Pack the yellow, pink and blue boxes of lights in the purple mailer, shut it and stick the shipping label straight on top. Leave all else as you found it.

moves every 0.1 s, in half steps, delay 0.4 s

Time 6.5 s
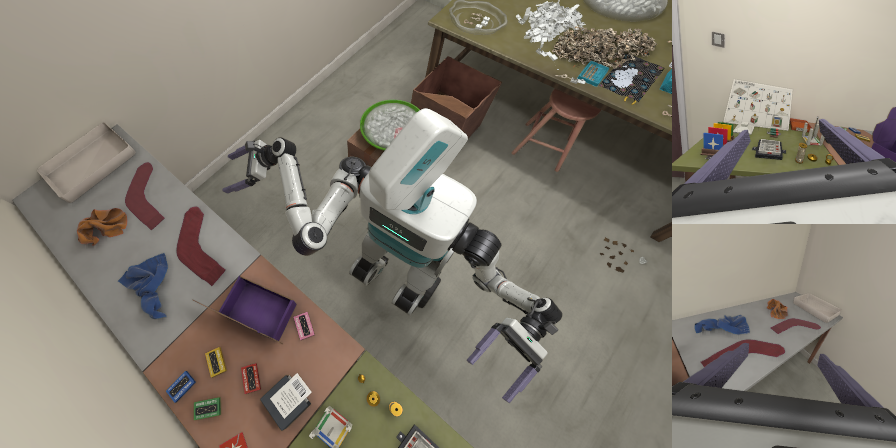C564 R383743420413550503500495600128e462727348 L584761253428507431433469567128e619816341

hold
R500496500 L500496500
R500484500e500484500 L500484500e500484500
R500470500e500468500 L500470500e498468502
R500458500e500458500 L500458500e502458500
R500450500e500454502 L500448500e509456492
R500452500e500456502 L500452500e505458495
R500456500e500458500 L500458500e500460498
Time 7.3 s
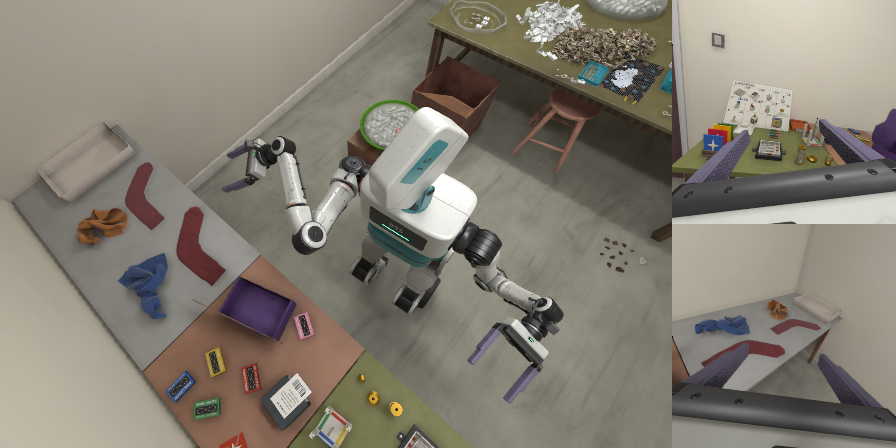C564 R383740420413550503500495600128e462725348 L584758252428507431433469567128e619815341

R500460500e500460500 L500462500e498460500
R500464500e500462500 L500462500e498460502
R500464500e500462500 L500462500e498460502
R500460500e500460500 L500460500e498460500
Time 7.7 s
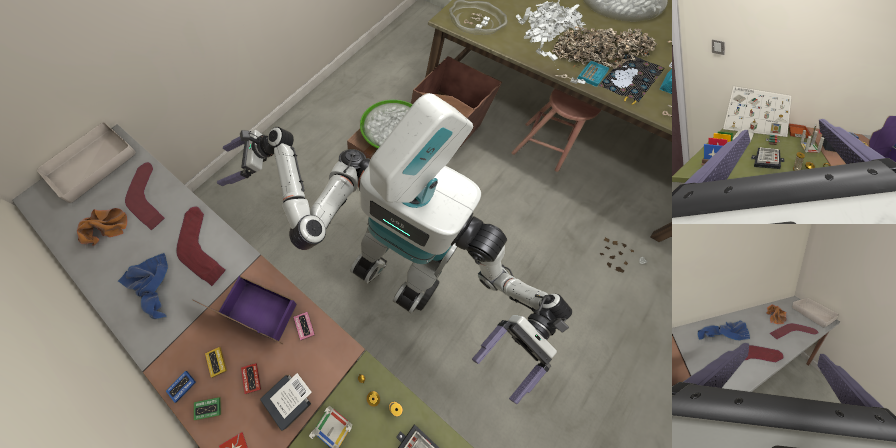C564 R383730420413550503500495600128e462716348 L584747253428507431433469567128e620806340

R500458500e500458500 L500460500e500460500
R500464500e500462500 L500464500e496462503
R500476500e500472498 L500476500e490468510
Le492484510
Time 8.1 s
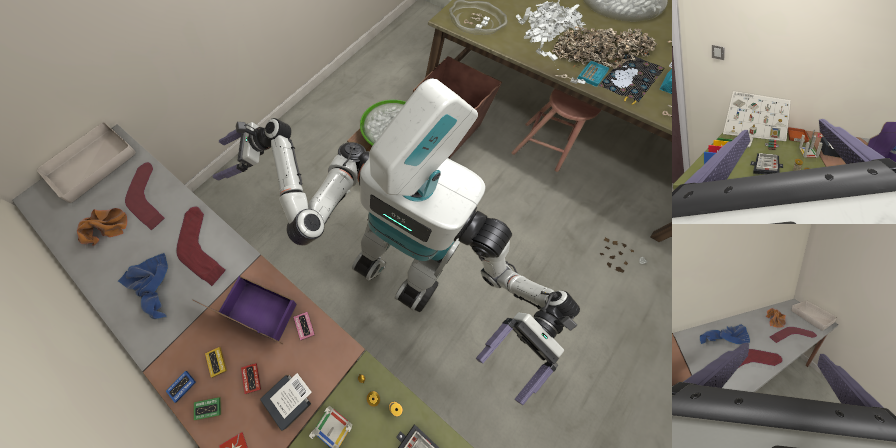C564 R383721420413550503500495600128e462707348 L584739253428507431433469567128e620797340

hold
L500500500
hold
hold
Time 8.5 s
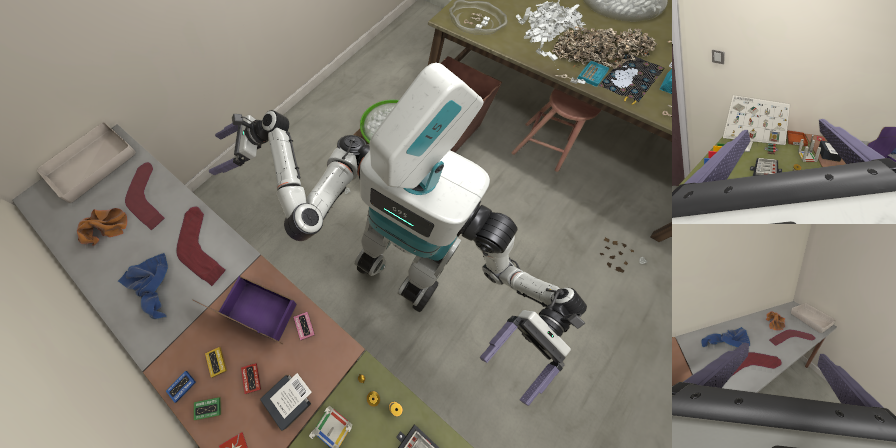C564 R383714420413550503500495600128e462699348 L584732253428507431433469567128e619788341

hold
B500500503
B500500509
B500500515
B500500521
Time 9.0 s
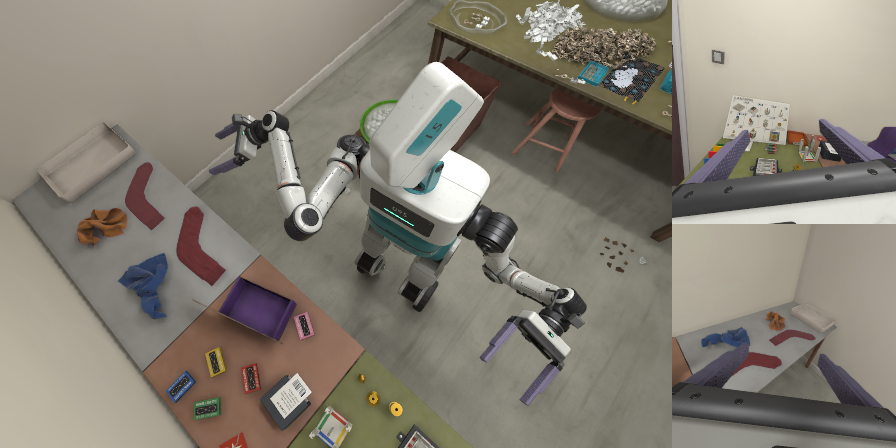C564 R383714420413550503500495600128e462698348 L584732253428507431433469567128e619788341

R500500498 B500500526
L502500500 B500500532
B500500537
B500500542
